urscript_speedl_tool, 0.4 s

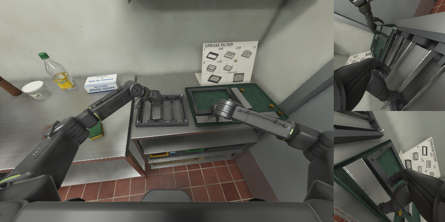R 281 515 390, 34 94 2, -5 0 100, 53, tips 13 7 105, 20 72 105, 5 72 105, -8 34 56, -18 33 50. L -64 502 484, -2 90 44, -100 0 -3, 45, tips 12 -10 105, 19 -67 105, 5 -67 105, -9 -36 47, -18 -35 43. Base. Head 0 50. Camera 571, 0 77 63, 100 0 0

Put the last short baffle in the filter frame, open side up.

speedl(in_tool([0.003, 0.002, 0.008, 0.00, 0.00, 0.00]), a=5) # right
rq_move(89) # right
set_thumb([0.000, 0.000, 0.000]) # right
set_index([0.000, 0.000, 0.000]) # right
set_middle([0.000, 0.000, 0.000]) # right
set_ring([0.000, 0.000, 0.000]) # right
set_little([0.000, 0.000, 0.000]) # right
speedl(in_tool([0.000, 0.000, 0.000, 0.00, 0.02, 0.00]), a=5) # left
rq_move(160) # left
set_thumb([0.000, 0.000, 0.000]) # left
set_index([0.000, 0.000, 0.000]) # left
set_middle([0.000, 0.000, 0.000]) # left
set_ring([0.000, 0.000, 0.000]) # left
set_little([0.000, 0.000, 0.000]) # left
set_base([0.000, 0.000, 0.000])
set_head([0.00, 0.00])
